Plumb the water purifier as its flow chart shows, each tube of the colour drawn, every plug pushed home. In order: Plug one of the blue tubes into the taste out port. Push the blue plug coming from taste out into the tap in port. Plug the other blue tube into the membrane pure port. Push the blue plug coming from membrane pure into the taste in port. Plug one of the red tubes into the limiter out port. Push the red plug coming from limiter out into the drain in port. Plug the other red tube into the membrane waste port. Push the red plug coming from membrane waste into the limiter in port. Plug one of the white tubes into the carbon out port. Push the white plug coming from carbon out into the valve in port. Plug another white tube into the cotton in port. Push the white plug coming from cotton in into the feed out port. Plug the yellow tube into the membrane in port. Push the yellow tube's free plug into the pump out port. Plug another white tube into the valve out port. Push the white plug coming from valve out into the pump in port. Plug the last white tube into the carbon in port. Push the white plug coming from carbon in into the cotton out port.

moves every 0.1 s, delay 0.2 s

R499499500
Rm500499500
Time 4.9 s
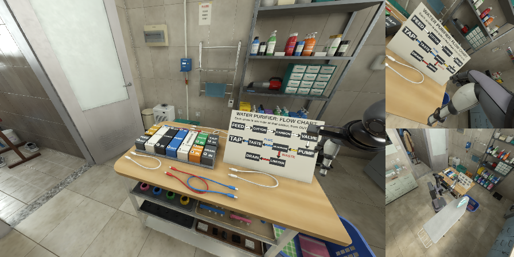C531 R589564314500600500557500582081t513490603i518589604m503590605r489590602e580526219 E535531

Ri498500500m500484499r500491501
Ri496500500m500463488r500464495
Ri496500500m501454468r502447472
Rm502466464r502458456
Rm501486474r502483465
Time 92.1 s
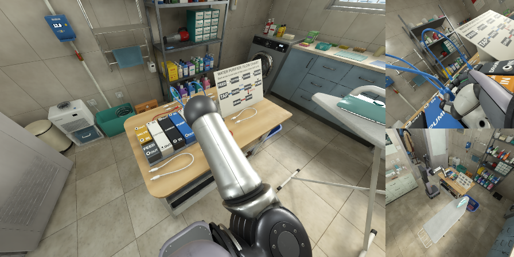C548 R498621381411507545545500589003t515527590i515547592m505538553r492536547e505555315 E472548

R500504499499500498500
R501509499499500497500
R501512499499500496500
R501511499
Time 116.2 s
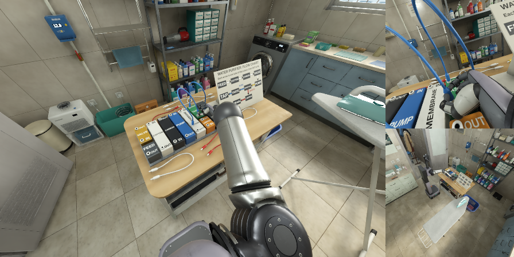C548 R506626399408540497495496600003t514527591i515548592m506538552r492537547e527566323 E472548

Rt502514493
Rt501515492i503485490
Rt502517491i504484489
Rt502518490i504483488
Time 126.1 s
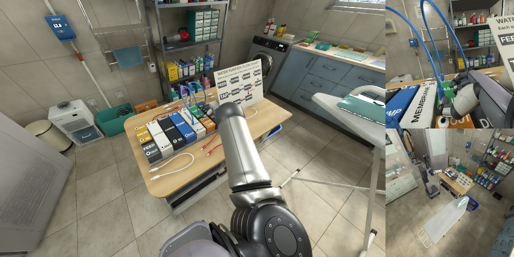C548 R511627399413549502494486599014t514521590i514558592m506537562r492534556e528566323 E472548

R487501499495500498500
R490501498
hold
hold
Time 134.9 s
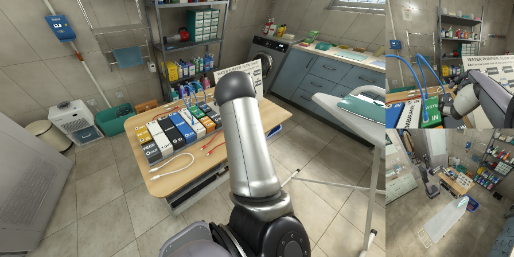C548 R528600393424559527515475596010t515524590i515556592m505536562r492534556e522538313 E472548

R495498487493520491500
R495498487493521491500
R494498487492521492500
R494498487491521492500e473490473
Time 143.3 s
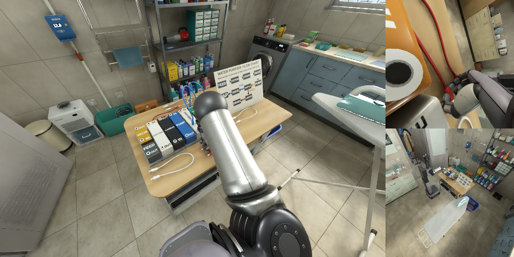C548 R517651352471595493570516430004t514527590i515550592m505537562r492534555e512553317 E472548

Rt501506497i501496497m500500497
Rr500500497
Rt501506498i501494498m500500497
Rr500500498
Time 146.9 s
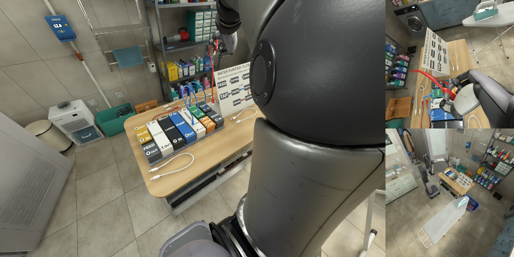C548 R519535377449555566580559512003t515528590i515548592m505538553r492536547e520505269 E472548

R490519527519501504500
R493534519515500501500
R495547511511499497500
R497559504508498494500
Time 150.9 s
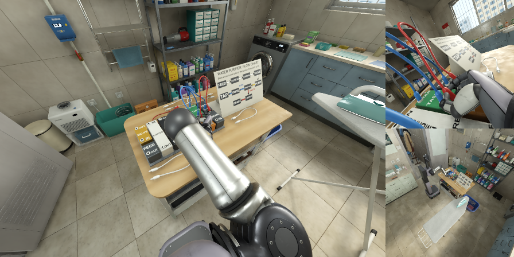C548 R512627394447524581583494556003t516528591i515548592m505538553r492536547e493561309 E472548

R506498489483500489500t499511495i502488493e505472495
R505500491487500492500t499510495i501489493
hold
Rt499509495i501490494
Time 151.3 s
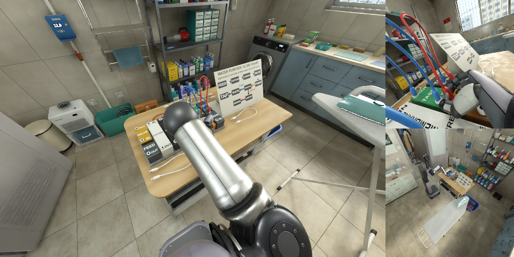C548 R514627392450540577582493557003t516528591i516548592m505538553r492536547e493553308 E472548

R501501499i497492494
Ri496492495
hold
hold
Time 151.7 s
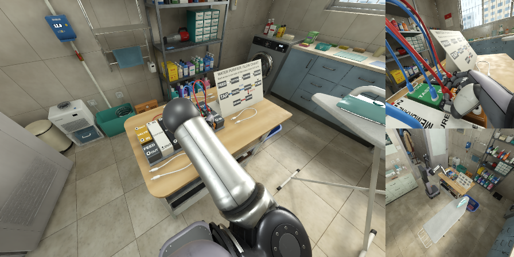C548 R514627391452547574582494557003t515528591i519548592m505538553r492536547e494551307 E472548

Rt501508496i502490494
Rt501509496i502489493
R500500499501500499500t502512494i503487491
R500501499502500498500i503486491
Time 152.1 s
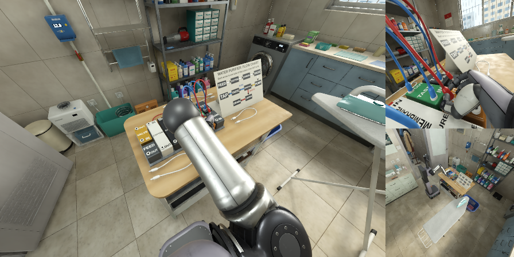C548 R514628391452547574582494557003t514528590i515549592m505538553r492536547e493551307 E472548

R500503498503500497500t501509496i502489494
R499502498503500497500t501505498i501493496m500500499e499505501
R499502499503500497500e503503503
R499502500502500497500
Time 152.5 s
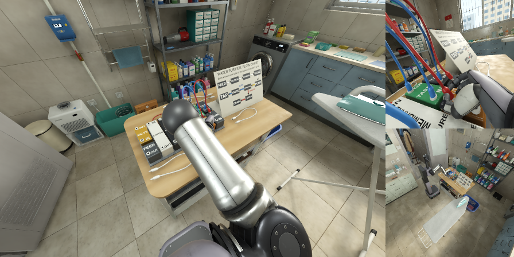C548 R515629390453547575582492557003t514528590i515549592m505538553r492536547e493553307 E472548

Rt501507497i502491495
Rt501508496i502490494e503500502
Rt500510496i502489494
Rt501511495i503488493
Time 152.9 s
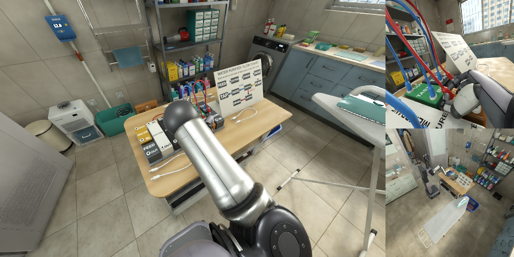C548 R514629391454546576581487557003t515528590i515549592m506538552r492536547e493554308 E472548

Rt501512494i503487492
Rt501513493i503487491
hold
Rt501513494
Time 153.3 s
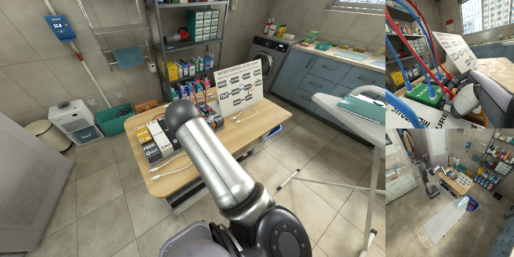C548 R514629391454546576581487557003t515528590i515549592m506538552r492536547e494553308 E472548

hold
Rt500510495i502489493
Rt500504499i501496498
Rt500499500i499501500
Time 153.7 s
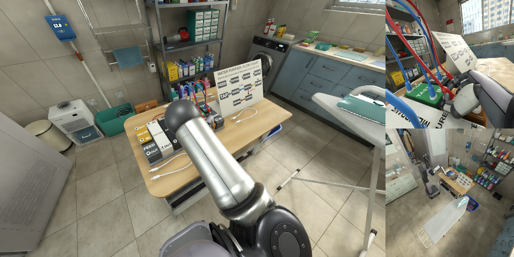C548 R514629391454546576581487557003t515528591i515549592m506538552r492536547e494553308 E472548

Rt500498500i499502500
Rt500496500i499503500
Rt500495501i500504500
Rt499495500i499506500m500499504r500499503
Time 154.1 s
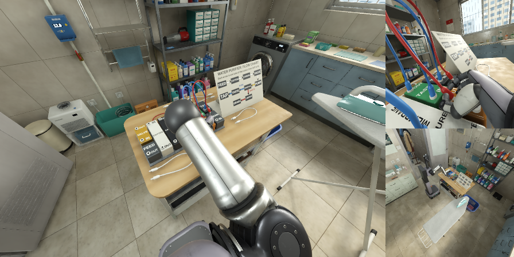C548 R514629391455547576581487557005t515526591i515550592m506538552r492536547e494553308 E472548

Rt499499500m500498506r500499504
Rm500499507r500499504
Rm500500505r500499505
Rt500498500i500502500m500500504r500499504
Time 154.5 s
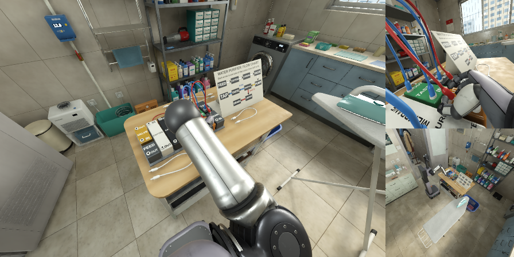C548 R514629391454547576581487557012t515522591i515556592m506537556r492535549e494553308 E472548

R502497495r500499504
R505494490
R508492487m500500501
R508491486
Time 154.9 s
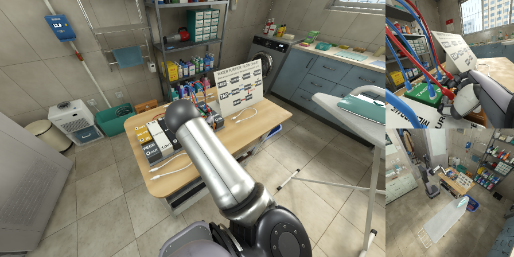C548 R515629390455547576581487557014t514521591i514558592m505536561r492534554e494553308 E472548

R506493490
hold
hold
hold
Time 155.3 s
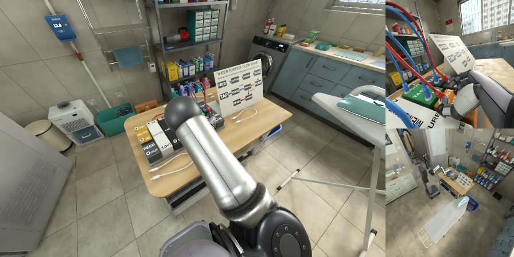C548 R517627386455547576581487557014t514521591i514558592m505536562r492534556e495550307 E472548

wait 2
R500493500499498500500
R501487500497495499500
R502480501494491499500
R503480501491487499500
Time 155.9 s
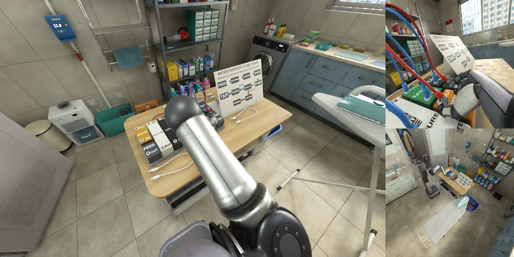C548 R517627386454547576581487557014t514521591i514558592m505536562r492534556e495549307 E472548

R503484503488484498500
R504490503487482497500e534476504
R503494503487481497500e536481505
R503496503488480496500
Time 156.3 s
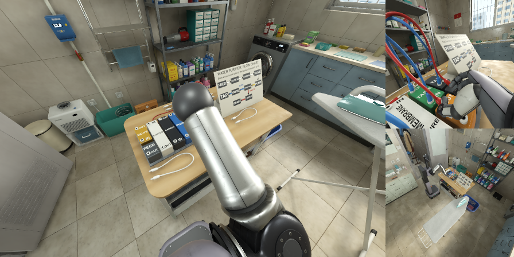C548 R518621387446554564573492568014t514520591i514558592m505536562r492534556e502540307 E472548

R502497502488480496500
R502498502488480495500
R502498502488481494500
R502498503489481493500
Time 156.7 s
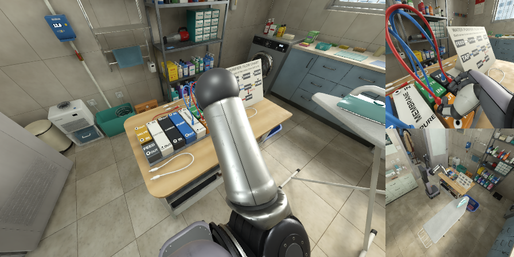C548 R519620387436564542555501583014t514520591i514558592m505536562r492534556e514534309 E472548

R501497503490481492500
R502498503490481492500
R502503503491482491500
R503508504492483491500
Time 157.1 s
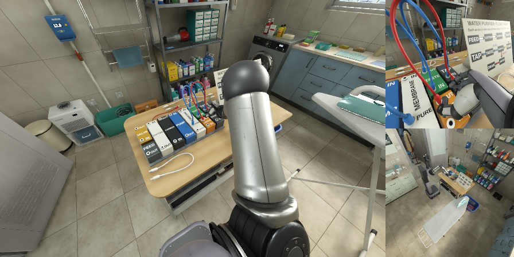C548 R519620388434573518536509593014t514520591i514558592m505536562r492534556e527532310 E472548

R502513503493486493500
R501513502495490495500
R501509500
hold
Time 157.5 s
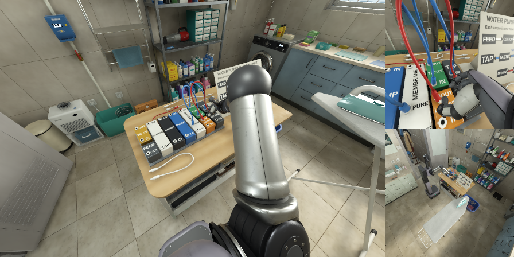C548 R520622389440580498518516597014t514520591i514558592m505536562r492534556e529536313 E472548

hold
hold
R494502499500500499500
R488506500500499498500
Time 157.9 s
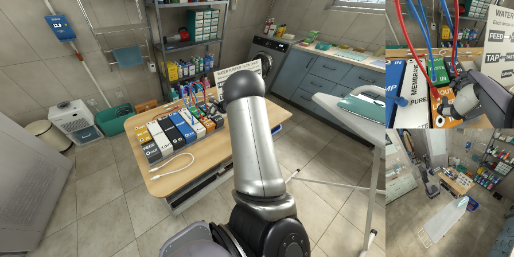C548 R521625389442581493514518597014t514520591i514558592m505536562r492534556e528538314 E472548

R482509500
R481510500500500498500
R484508499500500499500
R488505499
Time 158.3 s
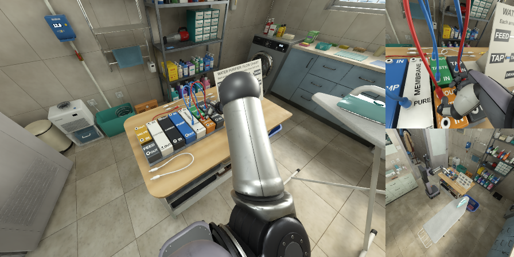C548 R517627389443582493513518597014t514520591i514558592m505536562r492534556e526539314 E472548

R494503499
hold
hold
Rt500505500i500495500
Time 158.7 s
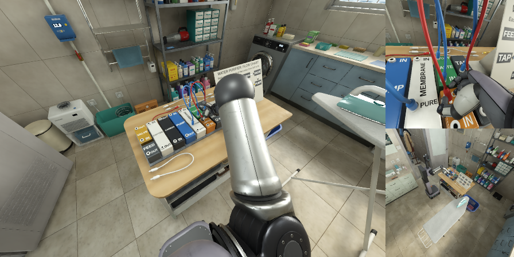C548 R513629389444582492514518597014t514520591i514558592m505536562r492534556e524541315 E472548

Ri500494500
Ri500494500
Ri501494500
Rt500501500i501494500
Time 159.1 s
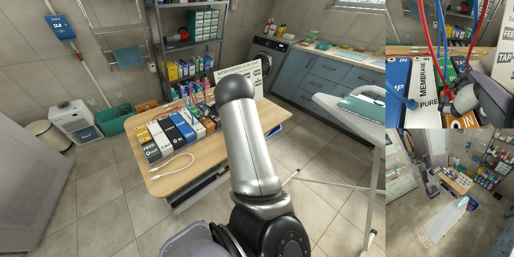C548 R513629389444582492514518597008t514524591i515554592m506536562r492534556e524541315 E472548

Rt500502500i501494500
Rt500499499i500498499
Rt500502498i500497497m500500499r500500499
Rt501505497i501495496m500500497r500500497
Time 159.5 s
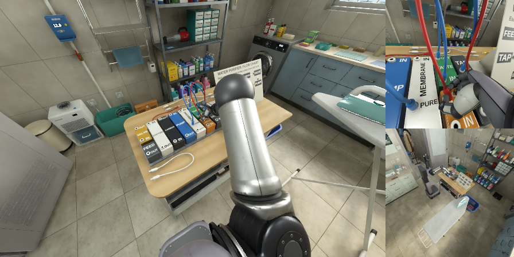C548 R513629389444582493514518597005t514525591i515548593m506536562r492534556e524541315 E472548

Rt501506497
Rt501506497i501494497m500500497r500500498
Rt500507498m500500497r500500498
Rr500500498
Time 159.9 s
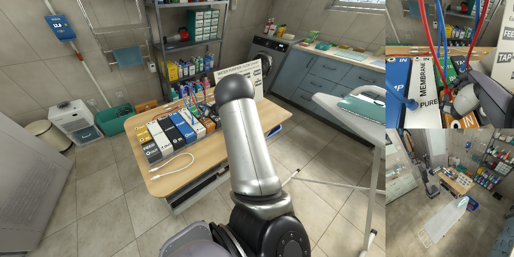C548 R513629389444582492514518597004t515526590i515548591m506536560r492534553e524541315 E472548

Rm500500497r500500498
hold
Rt501506497i501493497m500500497r500500498
R499498499t502508496i502491495
R500494499t502514493i503487492m500501499r500501498
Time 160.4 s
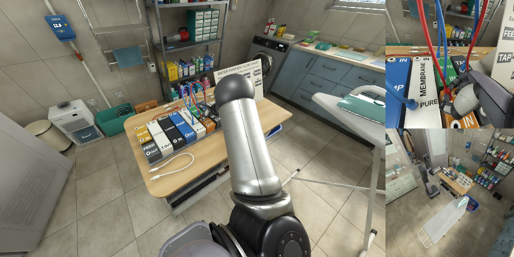C548 R513629389444582492514518597004t514526590i515548592m506536556r492534550e524541315 E472548

R500490499t502517491i503484489m500501499
R499483499501501502500r500501499
R498478500502502504500t502518490i504483489r500501499
R496475501505504509500t501514493i502486492
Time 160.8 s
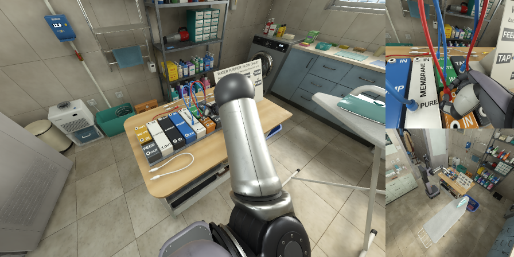C548 R513628389444582493514518597004t515526590i515548592m506537554r492535548e524540314 E472548

R495476501507506512500t501509496i501491495m500501499r500501499
R494479501509508515500
R494483501509509517500
R496490501510511517500
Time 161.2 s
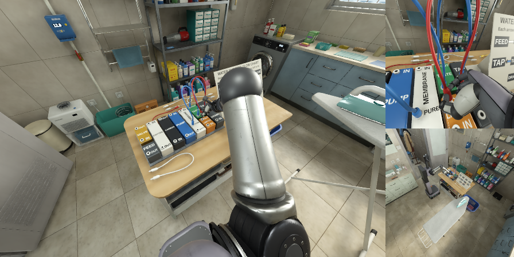C548 R512621390437578499516515598004t515526591i515547592m506538553r492536547e526536312 E472548

R499497500510512517500
R501503498511514516500
R504508497511515514500
R506511497510515512500
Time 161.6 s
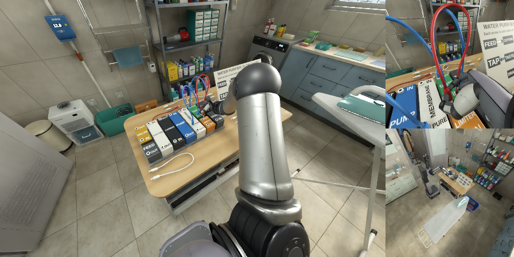C548 R510616391424563515526508596004t515526591i515547592m506538552r492536547e534534312 E472548

R507512498510513510500
R506512498507509508500
R504510498505506505500
hold
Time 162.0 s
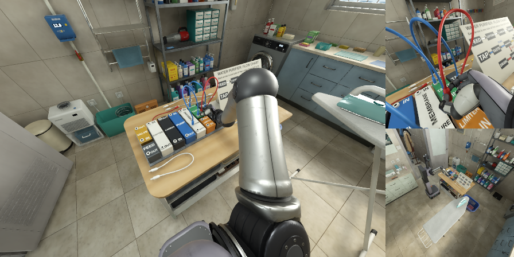C548 R512619391419548535541502591004t515526591i515547592m506538552r492536547e534538314 E472548

R501502499
hold
hold
hold
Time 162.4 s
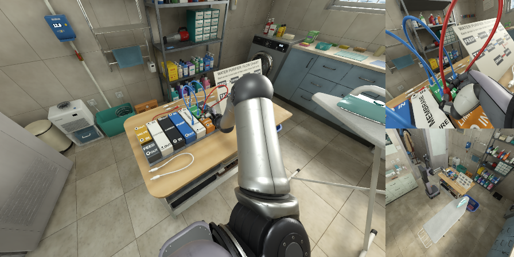C548 R513622391419543541545500589004t515526591i515547592m506538552r492536547e534541316 E472548

hold
hold
hold
hold
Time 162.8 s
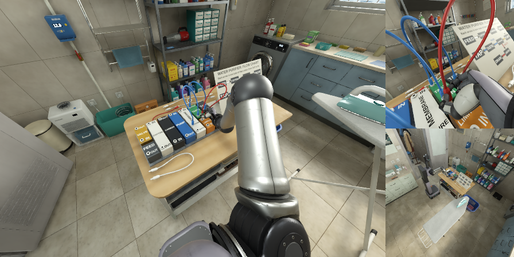C548 R513622391419543541545500589004t515526591i515547592m506538552r492536547e534541316 E472548

hold
hold
hold
hold
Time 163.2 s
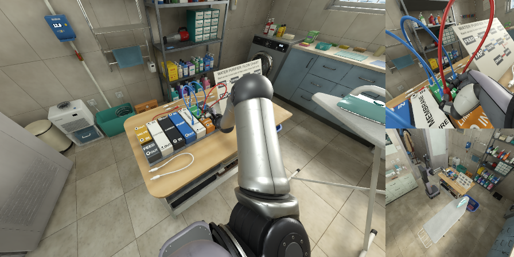C548 R513622391419543541545500589004t515526591i515547592m506538552r492536547e534541316 E472548

hold
R500504499502500500500
R500509498504500500500
R501513498505500500500
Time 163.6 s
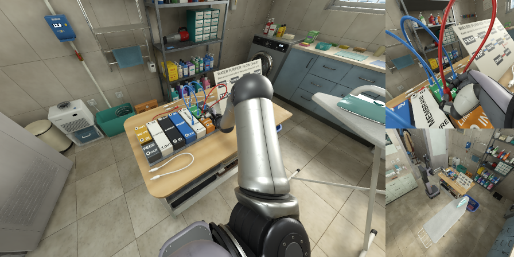C548 R513622391419543541545500589004t515526591i515547592m506538552r492536547e534541316 E472548

R501512499
R500509499
R500506499
hold
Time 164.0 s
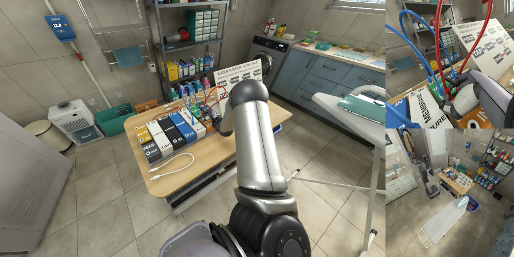C548 R513626391419541543545496589004t515526591i515547592m506538552r492536547e534545318 E472548

hold
hold
hold
R499502499500501495500t500511495i502489493
